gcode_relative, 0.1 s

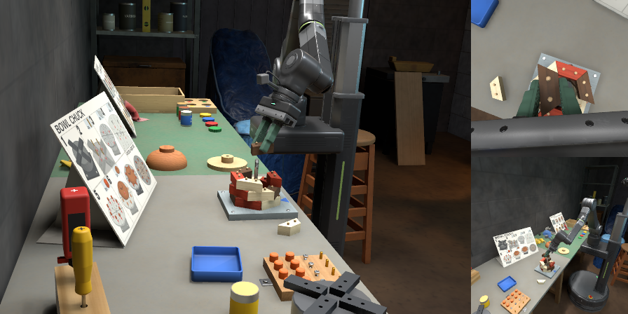R 320 623 178, 46 20 -86, 41 -91 1, 25. Base. Camera 659 1884 527, -21 -94 -28, -98 20 5

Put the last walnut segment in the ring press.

G91 G1 X-7.9 Y6.0 Z-14.1 A-0.1 B-0.1 C1.5 S0.0
